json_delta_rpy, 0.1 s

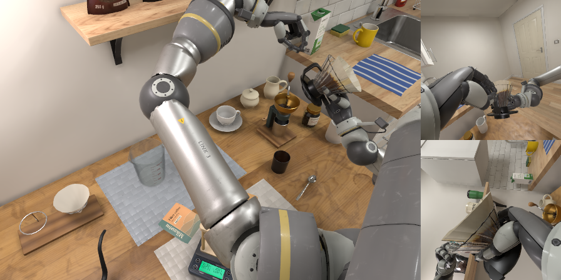R 630 39 449, 25 75 61, 97 -20 -15, 65, tips 12 -2 105, 17 79 105, 3 72 106, -10 71 102, -23 75 91. L 616 137 545, -33 -54 -78, -34 83 -43, 0, tips 14 -38 100, 19 -47 103, 5 -47 102, -8 -34 54, -18 -33 49. Camera -49 266 894, 69 8 -72, 14 -99 2

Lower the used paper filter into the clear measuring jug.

{"right": {"grip": 0.62}, "left": {"position": {"x": 1.1, "y": -9.5, "z": 4.2}, "rotation": {"roll": 2.9, "pitch": -1.9, "yaw": -1.7}, "grip": 0.23, "little": {"little_x": -1.0, "little_y": 0.0, "little_z": -0.1}}}
